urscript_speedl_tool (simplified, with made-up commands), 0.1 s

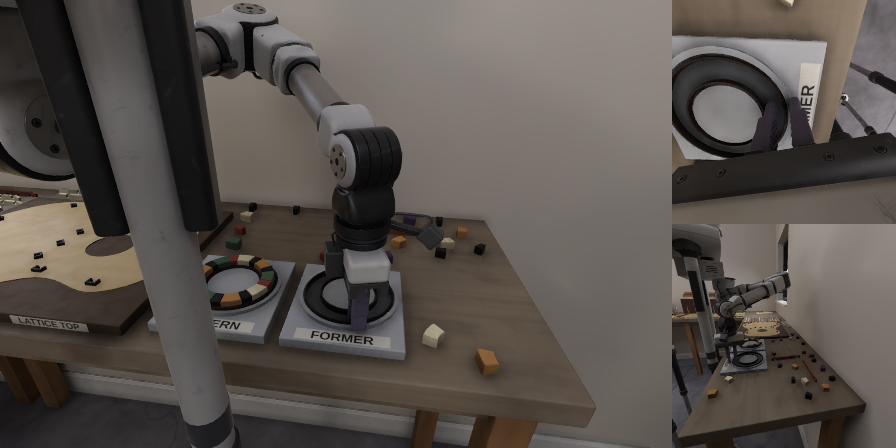R 37 325 380, 1 100 0, 13 0 -99, 14. Base. Camera 1220, 1 44 90, 100 -2 0

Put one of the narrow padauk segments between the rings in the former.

speedl(in_tool([0.003, -0.009, -0.082, 0.00, 0.00, 0.00]), a=5)
rq_move(222)
set_base([0.000, 0.000, 0.00])
